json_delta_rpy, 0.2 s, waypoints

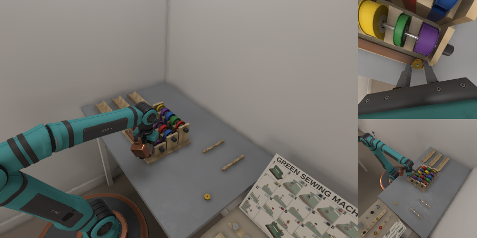R 328 151 50, 0 0 -100, 83 -55 0, 31. Camera 246 -585 811, 24 76 -61, 96 -26 6

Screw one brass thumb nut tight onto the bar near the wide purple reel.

{"arm": {"position": {"x": -0.4, "y": 0.3, "z": 2.9}, "rotation": {"roll": 0.0, "pitch": 0.0, "yaw": 31.9}}}
